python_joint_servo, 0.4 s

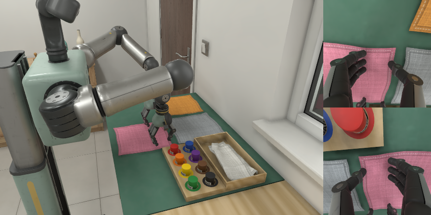R joints 102 -2 -112 97 -65 9 9, 430 74 32, -2 1 -100, -100 -1 2, 51, tips 0 -35 145, 23 34 147, 0 34 147, -23 34 146. L joints 109 49 -125 122 -67 0 -21, 431 256 31, -1 0 -100, 100 0 -1, 52, tips 0 36 145, 23 -33 147, 0 -34 147, -23 -34 147. Torso joints 678. Base. Camera 175 -890 721, 23 86 -46, 96 -27 -2
right.servo_j([1.774, -0.042, -1.960, 1.694, -1.143, 0.165, 0.154])
right.gripper.move(0.051)
right.move_thumb(0.000, -0.035, 0.145)
right.move_index(0.023, 0.034, 0.147)
right.move_middle(0.000, 0.034, 0.147)
right.move_ring(-0.023, 0.034, 0.146)
left.servo_j([1.900, 0.863, -2.178, 2.133, -1.165, -0.001, -0.368])
left.gripper.move(0.052)
left.move_thumb(0.000, 0.036, 0.145)
left.move_index(0.023, -0.033, 0.147)
left.move_middle(0.000, -0.034, 0.147)
left.move_ring(-0.023, -0.034, 0.147)
torso.move(0.678)
base.move(0.000, 0.000, 0.000)

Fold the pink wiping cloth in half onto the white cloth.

right.servo_j([1.752, -0.054, -1.979, 1.674, -1.137, 0.151, 0.145])
right.gripper.move(0.052)
right.move_thumb(0.000, -0.036, 0.145)
left.servo_j([1.870, 0.858, -2.185, 2.123, -1.145, -0.028, -0.375])
